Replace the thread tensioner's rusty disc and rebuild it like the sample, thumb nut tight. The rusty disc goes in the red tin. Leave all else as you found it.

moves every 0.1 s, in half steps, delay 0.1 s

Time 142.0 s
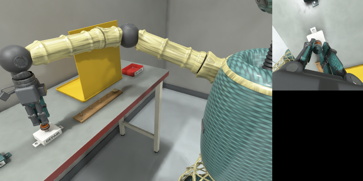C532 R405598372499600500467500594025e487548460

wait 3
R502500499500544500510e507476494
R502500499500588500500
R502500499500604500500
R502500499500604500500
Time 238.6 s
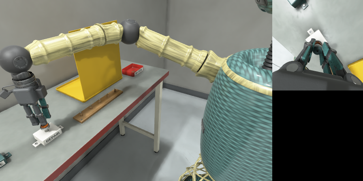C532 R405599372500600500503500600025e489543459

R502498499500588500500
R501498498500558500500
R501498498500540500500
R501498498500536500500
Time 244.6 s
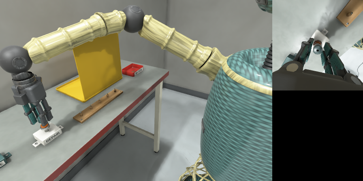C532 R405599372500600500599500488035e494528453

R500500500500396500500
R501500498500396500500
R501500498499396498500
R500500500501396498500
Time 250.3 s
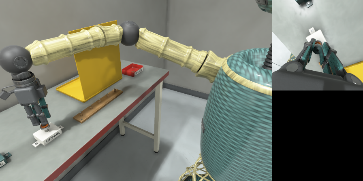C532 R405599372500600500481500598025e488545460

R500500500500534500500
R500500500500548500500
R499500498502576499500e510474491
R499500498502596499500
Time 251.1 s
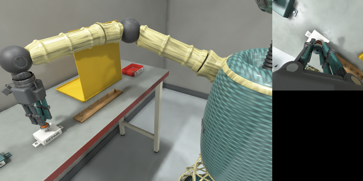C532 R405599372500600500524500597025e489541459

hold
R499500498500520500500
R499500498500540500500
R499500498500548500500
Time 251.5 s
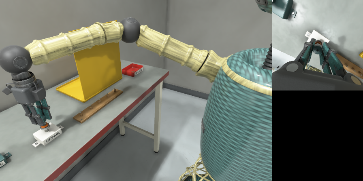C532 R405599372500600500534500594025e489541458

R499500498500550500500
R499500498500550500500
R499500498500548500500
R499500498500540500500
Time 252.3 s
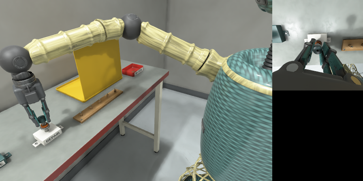C532 R405599372500600500581500558025e491537457

hold
hold
R499500498500522500500
R499500498500542500500
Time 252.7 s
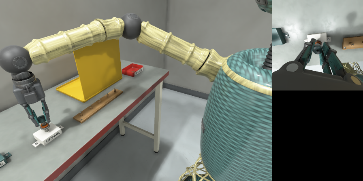C532 R405599372500600500585500553025e491536457

R499500498501548502500
R499500498501548502500
R499500498500542500500
R499500498500534500500
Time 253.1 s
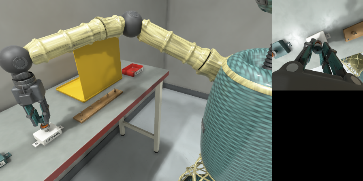C532 R405599372500600500597500526025e492534456

R500500500500530500500
R500500500500528500500
R500500500500520500500
hold
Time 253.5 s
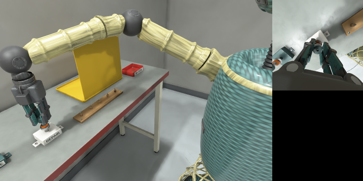C532 R405599372500600500600500504025e492532455

hold
R499500498500504500519
hold
hold
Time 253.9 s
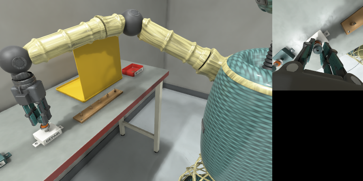C532 R405599372500600500600500502029e492532455

hold
R500496500
R500480500
R502462499
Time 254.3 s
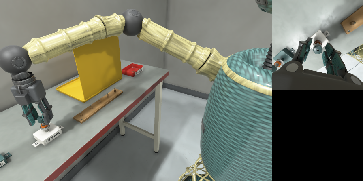C532 R405598372501600500600499501045e492532454

R507442496
R512434492501498502540
R519446486498492509540
R528462482498484515540
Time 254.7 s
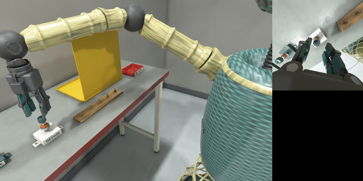C532 R407587371500600500600500501045e494527453

R537468477497478519540
R546468470496474522528
R551464467496474522500e536462531
R551466467496476522500
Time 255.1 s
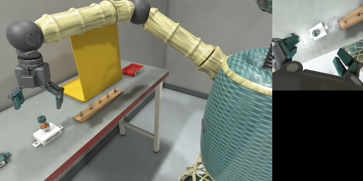C532 R416579365484599496597517519112e500520459

R548468466496476522500
R544470471495478520500
R533476478496482514500
R521486486498488509500
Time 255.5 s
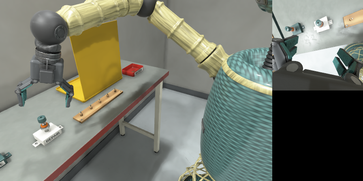C532 R425573359470595490589531533112e508513465

R510494491499494504500
hold
hold
hold
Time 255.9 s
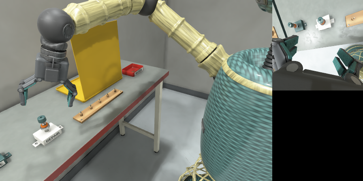C532 R428571357467593488586535537112e509512467

hold
R500498500
hold
hold
hold
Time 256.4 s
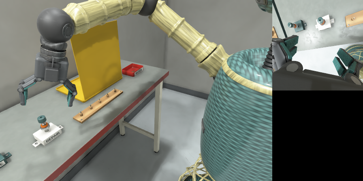C532 R428571357467594488586535537112e509512467

hold
hold
hold
hold
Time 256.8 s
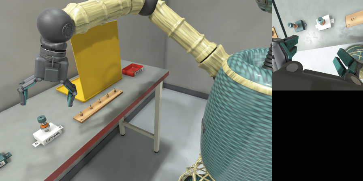C532 R428571357467594488586535537112e509512467

hold
hold
hold
hold
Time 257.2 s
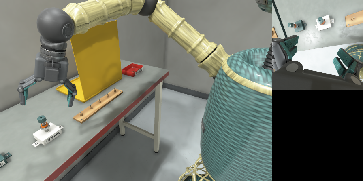C532 R428571357467594488586535537112e509512467

done
